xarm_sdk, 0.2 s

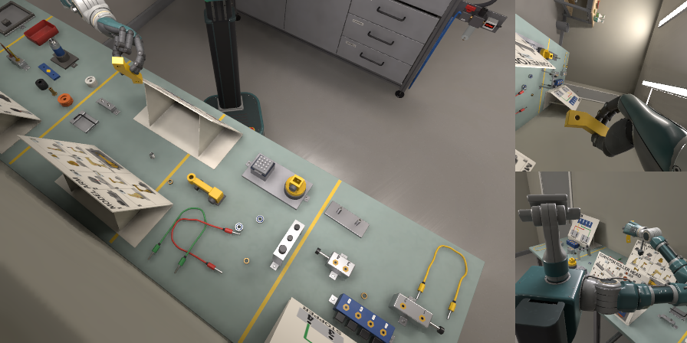R 604 -262 448, 93 -6 -35, 15 96 23, 19, tips 16 30 124, 24 63 125, 7 64 125, -10 43 56, -22 42 51. Base. Camera 1264 -10 1076, -45 6 -89, 13 99 0
arm.set_servo_cartesian([604.4, -262.3, 447.7, 147.2, 65.0, 140.9])
arm.set_gripper_position(164)
arm.move_thumb(15.6, 30.0, 124.0)
arm.move_index(23.8, 63.5, 125.5)
arm.move_middle(6.6, 63.6, 125.1)
arm.move_ring(-10.2, 42.7, 56.1)
arm.move_little(-21.8, 41.7, 51.2)
base.move(0.0, 0.0, 0.0)

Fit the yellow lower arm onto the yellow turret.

arm.set_servo_cartesian([604.3, -262.1, 447.7, 147.2, 65.0, 140.9])
arm.set_gripper_position(34)
arm.move_thumb(17.1, 45.0, 120.0)
arm.move_index(22.6, 55.2, 123.2)
arm.move_middle(6.1, 56.7, 122.6)
arm.move_ring(-10.7, 42.3, 56.5)
arm.move_little(-21.1, 40.9, 51.9)
base.move(14.7, 37.4, -1.5)
